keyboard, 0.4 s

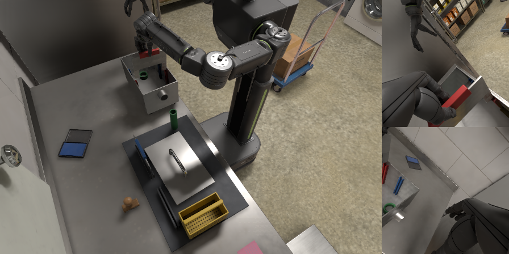R -256 644 1123, 0 100 0, -87 0 -49, 81, tips 13 -10 103, 18 89 104, 3 90 105, -11 90 102, -24 88 86. L -179 661 842, -1 100 -5, 39 -4 -92, 7, tips 12 -25 105, 18 -45 106, 3 -45 105, -11 -43 102, -23 -41 92. Base. Camera 934, 0 82 57, 100 0 0

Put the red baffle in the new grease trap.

L> a1 f9 l1 x7
